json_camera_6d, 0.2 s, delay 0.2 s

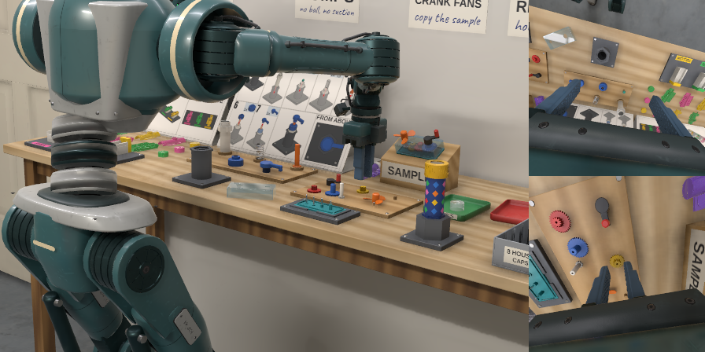R 222 -7 1982, -1 97 26, 64 -19 74, 23. L -179 -294 2063, -1 97 26, -77 -18 62, 110. Base. Camera 562, 1 -97 -26
{"right": {"position": [0.222, -0.007, 1.982], "rotation": [-0.769, -0.177, 0.615, 0.639, -0.191, 0.745], "gripper": 0.023}, "left": {"position": [-0.179, -0.294, 2.063], "rotation": [-0.642, 0.192, -0.743, -0.767, -0.177, 0.617], "gripper": 0.110}, "base": [0.000, 0.000, 0.000]}

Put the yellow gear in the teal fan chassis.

{"right": {"position": [0.223, 0.018, 1.988], "rotation": [-0.769, -0.177, 0.614, 0.639, -0.192, 0.745], "gripper": 0.023}, "left": {"position": [-0.179, -0.294, 2.063], "rotation": [-0.642, 0.192, -0.743, -0.767, -0.177, 0.617], "gripper": 0.110}, "base": [0.000, 0.000, 0.000]}
